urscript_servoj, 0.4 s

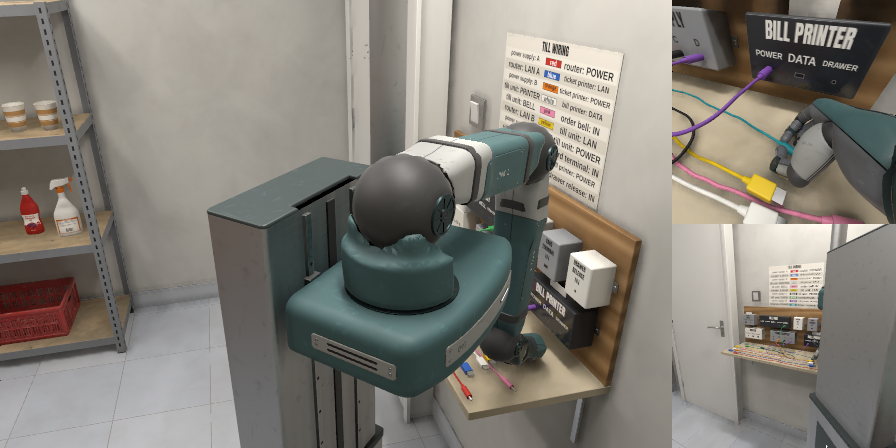R joints -85 88 100 -58 50, 71 502 877, -43 40 -81, 69 73 0, 1, tips 18 34 106, 19 56 108, 6 44 69. Torso joints 936. Base. Camera 341 -522 1664, -53 74 -41, 82 57 -3
servoj([-1.4776, 1.5391, 1.7396, -1.0070, 0.8776])
rq_move(253)
set_thumb([0.018, 0.034, 0.106])
set_index([0.019, 0.056, 0.108])
set_middle([0.006, 0.044, 0.069])
set_torso([0.936])
set_base([0.000, 0.000, 0.0000])

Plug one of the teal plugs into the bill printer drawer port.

servoj([-1.4842, 1.4658, 1.7448, -0.8151, 0.6231])
rq_move(255)
set_thumb([0.018, 0.035, 0.106])
set_index([0.019, 0.054, 0.107])
set_base([0.000, 0.000, -0.0001])
